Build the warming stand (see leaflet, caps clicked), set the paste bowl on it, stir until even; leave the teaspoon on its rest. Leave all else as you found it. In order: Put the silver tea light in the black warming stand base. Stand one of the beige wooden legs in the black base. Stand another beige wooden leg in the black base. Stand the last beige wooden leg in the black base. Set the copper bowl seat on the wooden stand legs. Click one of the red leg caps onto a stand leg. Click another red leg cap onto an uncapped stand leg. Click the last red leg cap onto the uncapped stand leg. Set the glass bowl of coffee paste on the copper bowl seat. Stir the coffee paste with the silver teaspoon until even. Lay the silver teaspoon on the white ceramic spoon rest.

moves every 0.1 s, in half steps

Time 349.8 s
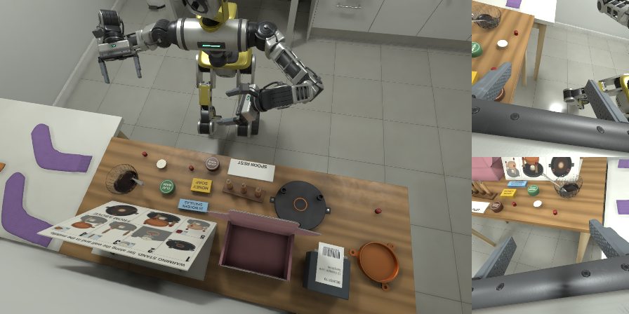C567 R382674405516551416402498480110e336702477 L477674370416550520523500597110e558692403

hold
R500498500 L500498500
R500490500e500490500 L500490500e500490500
R500478500e500478500 L500478500e500478500
R500468500e500468500 L500468500e500466500
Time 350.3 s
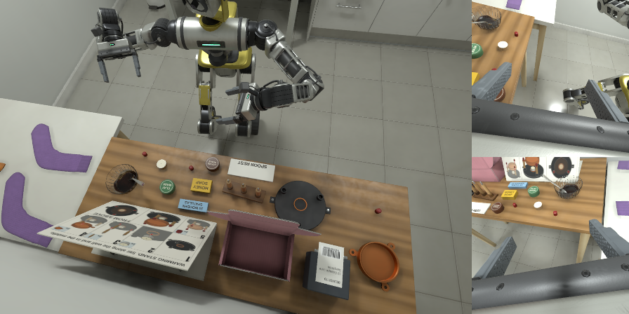C567 R382673405516551416402498480110e335699477 L477672370416550520523500597110e558689403

R500460500e500458500 L500460500e500460500
R500450500e498448501 L500450500e499454498
R500450500e498448501 L500450500e499454498
R500458500e500456500 L500458500e498458500
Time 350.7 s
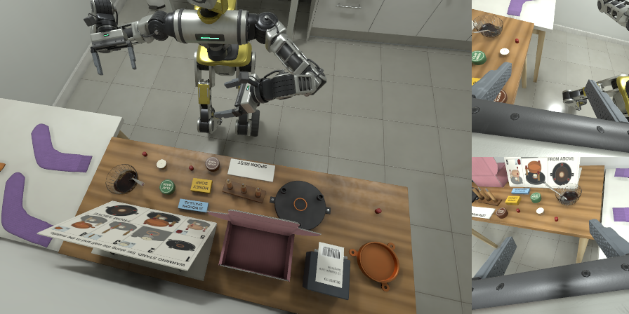C567 R382662405516551416402498480110e335689477 L477661370416550520523501597110e558680403

R500458500e500458500 L500458500e500460500
R500460500e500460500 L500460500e500460500
R500462500e500464500 L500462500e500462500
R500462500e500462500 L500462500e500460500
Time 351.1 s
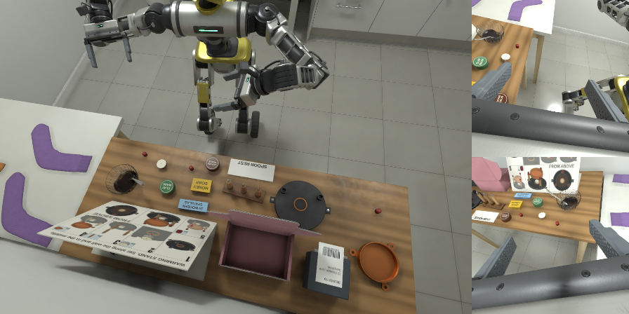C567 R382654405516551416402498480110e335680477 L477654370416550520523500597110e558671403

R500460500e500460500 L500460500e500460500
R500462500e500462500 L500462500e500462500
R500464500e500464500 L500464500e500464500
R500464500e500464500 L500464500e500464500
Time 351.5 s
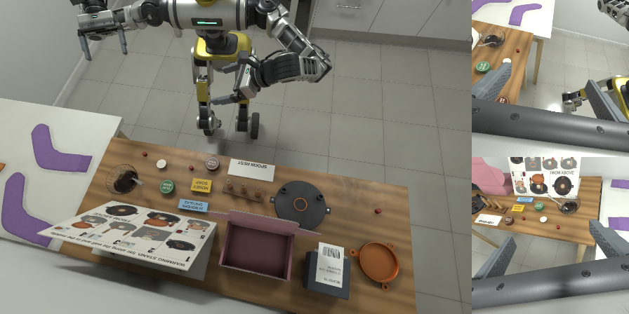C567 R382645405516551416402498480110e335672477 L477645370416550520523500597110e558663403

R500462500e500464500 L500462500e500462500
R500460500e500460500 L500460500e500460500
R500462500e500464500 L500462500e500462500
R500462500e500462500 L500462500e500462500
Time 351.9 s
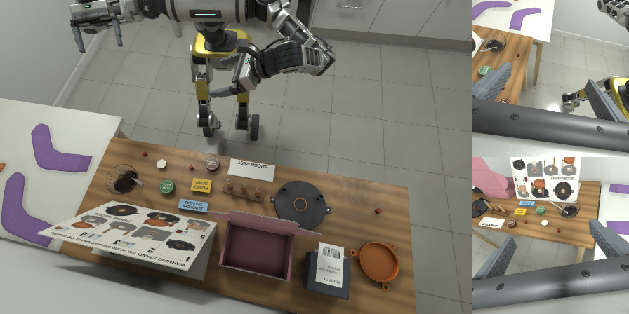C567 R382638405516551416402498480110e335664477 L477637370416550520523500597110e558655403

R500462500e500462500 L500462500e500462500
R500464500e500464500 L500464500e502462500
R500466500e500466498 L500466500e502464500
R500468500e500468498 L500468500e500468500
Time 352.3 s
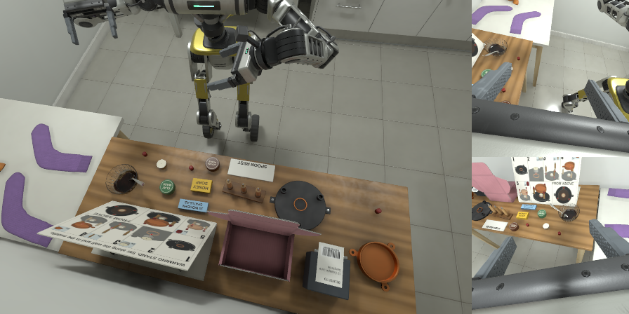C567 R382629405516551416402498480110e335656477 L477629370416550520523500597110e558647403

R500466500e500466500 L500466500e500468500
R500466500e502466500 L500466500e500466500
R500470500e504472499 L500470500e501466502
R500478500e505482497 L500478500e503472503
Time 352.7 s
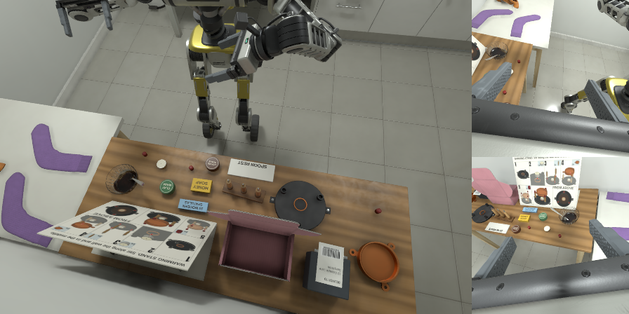C567 R382622405516551416402498480110e335649477 L477621370416550520523500597110e558640403

R500488500 L500488500
L500496500
hold
L500498500
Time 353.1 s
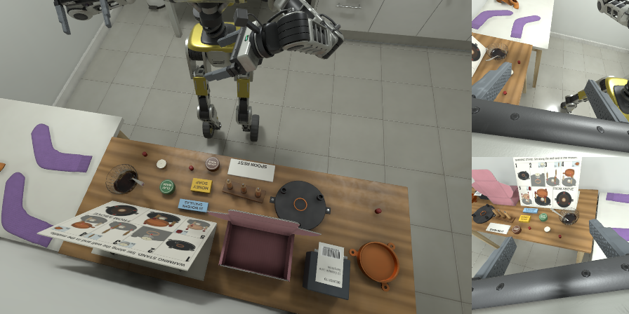C567 R382621405516551416402498480110e335648477 L477620370416550520523500597110e558638403

hold
hold
B500500503
B500500510
B500500521
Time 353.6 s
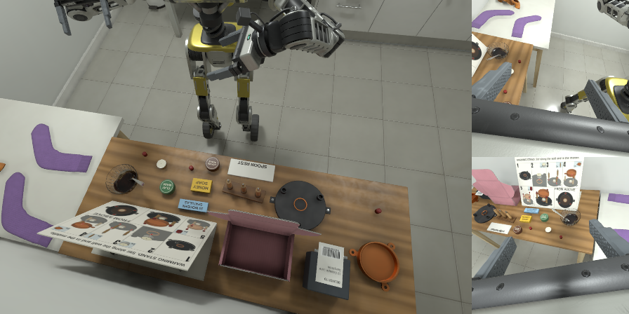C567 R384621403518551416402498478110e336648475 L479620370415550518521500598110e559638404

R502500499 B500500532
L502500500 B500500542
B500500551
L502500500 B500500559
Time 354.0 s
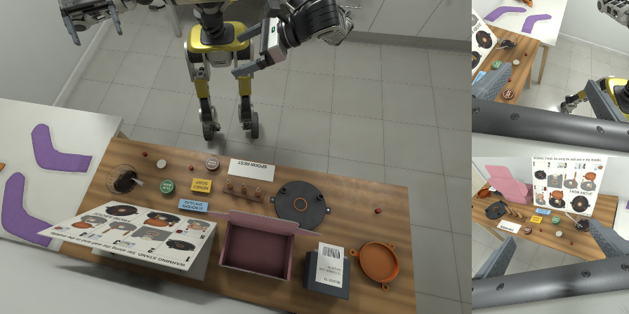C567 R393621395527551418406498467110e337648460 L492620373414550509510500599110e568638416

B500500566
L502500500 B500500572
B500500576
R502500499 B500500579
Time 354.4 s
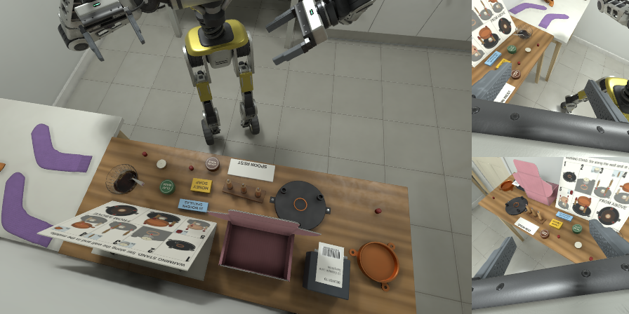C567 R417621380546551427416498446110e345648434 L518620382414550488487500599110e580638439

B500500581
B500500581
B500500580
B500500577
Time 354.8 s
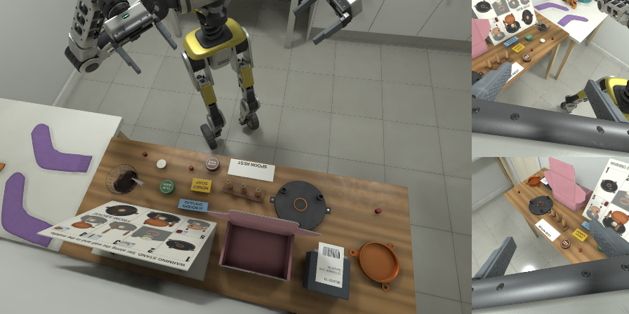C567 R440621373560551438429498429110e360648407 L538620396419550470466500594110e587638468

B500500572
B500500566
R498498501 B500500560
B500500552
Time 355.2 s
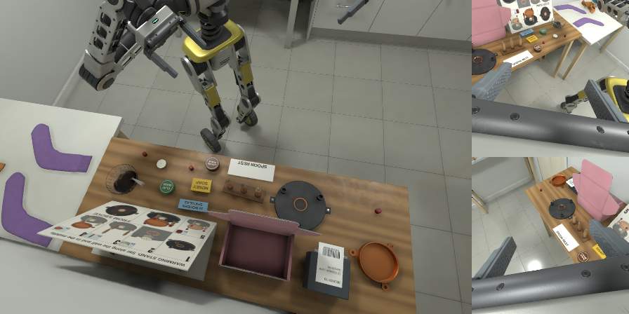C567 R462621370571551452445498417110e378648388 L554620412426550455448500585110e588638493

R498500500 B500500543
B500500533
R498500500 B500500523
L499500498 B500500513
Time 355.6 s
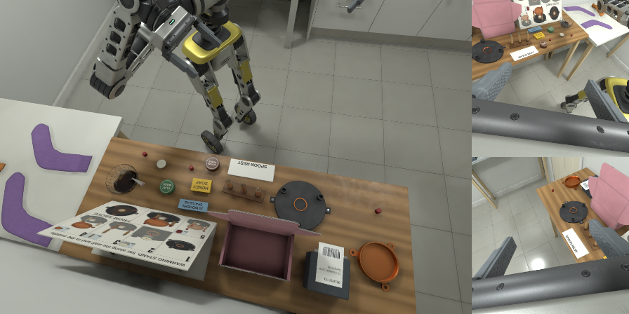C567 R475621370576551460454498411110e388648379 L561620423432550447439500579110e586638506

R498500500 B502500504
B509500500
L500500498 B519500499
B530500500
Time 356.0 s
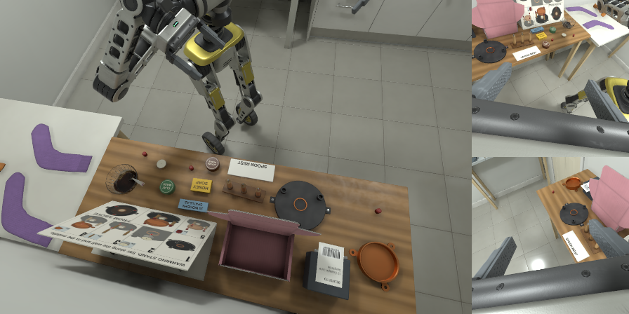C567 R477620368576551460454498411110e392648376 L563620420432550447439501579110e589638504

B540500500
B548500500
B555500500
B561500500
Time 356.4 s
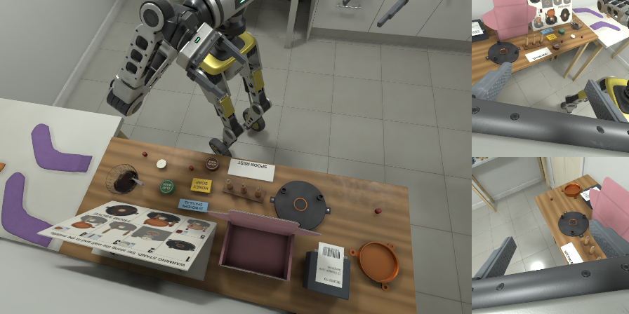C567 R493621352576551460454498411110e406648363 L580620404432550447439500579110e603638490

B565500500
B568500500
B569500500
B569500500
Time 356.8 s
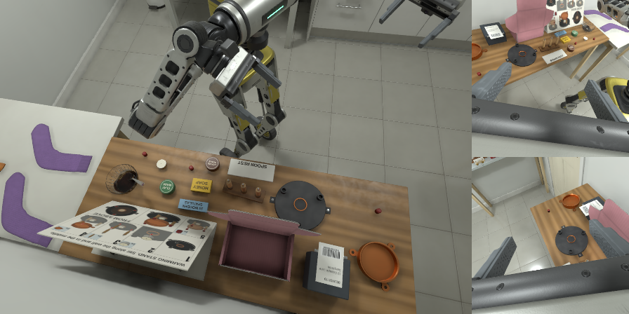C567 R514621331576551460454498411110e426648342 L601620383432550447439500579110e623638470

B567500500
B564500501
B560500501
B553500500
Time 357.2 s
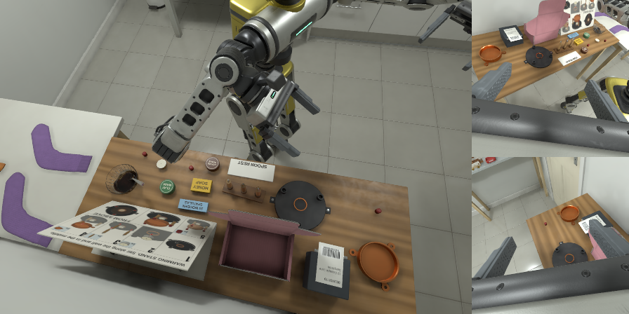C567 R532621314576551460455498411110e446648323 L618620367432550447439500579110e643638451

B546500500
B537500500
B528500500
B518500500
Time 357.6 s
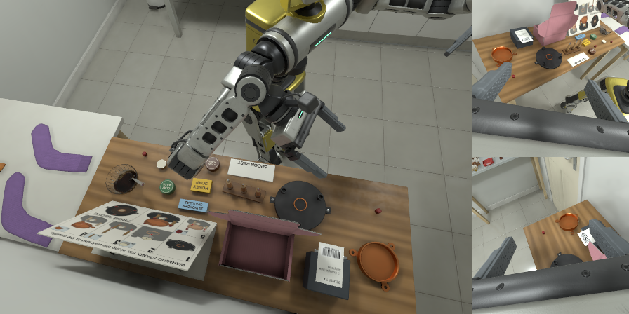C567 R545621302576551460455498411110e458648311 L631620354432550447439500579110e655638439

hold
B501500495
B499500487
B500500477
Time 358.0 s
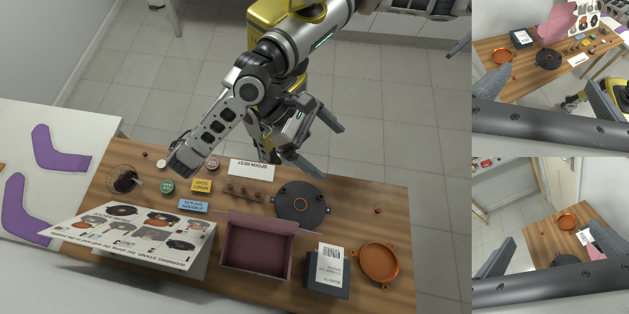C567 R542621301575551458452498412110e458648311 L630620352430550448441500580110e656638436

R499500498 B500500468
R498500500 L499500498 B501500458
B501500450
B500500442
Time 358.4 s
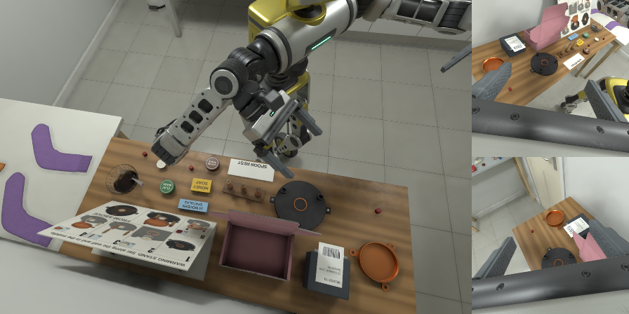C567 R529621301570551450443498418110e446648321 L622620341425550456450500586110e658638421

B500500436
R498500501 B500500430
L498500500 B500500425
B500500421
